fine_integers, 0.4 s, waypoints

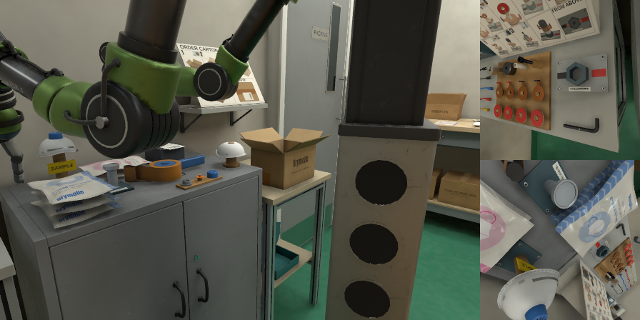R 677 -109 304, -1 51 -86, -60 68 42, 126, tips 0 -91 135, 12 89 136, -12 89 136. L 634 254 284, 55 32 -77, -36 -74 -56, 126, tips 0 95 132, 12 -94 134, -12 -95 134. Base. Camera -95 540 436, 39 -88 -25, -91 -41 -1
67715,-10863,30406,-9133,27381,7643,12610,0,-9123,13524,1151,8935,13647,-1152,8934,13648,63420,25377,28386,-24681,7128,-6331,12610,0,9453,13234,1151,-9423,13385,-1152,-9469,13365,0,0,0

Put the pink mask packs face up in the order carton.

69536,-17514,26067,-15627,25372,3510,12610,0,-9056,13495,1152,8940,13639,-1152,8940,13639,60989,11234,26157,-29619,5178,-3715,12610,0,9508,13188,1151,-9365,13337,-1151,-9463,13372,-3,-3,0
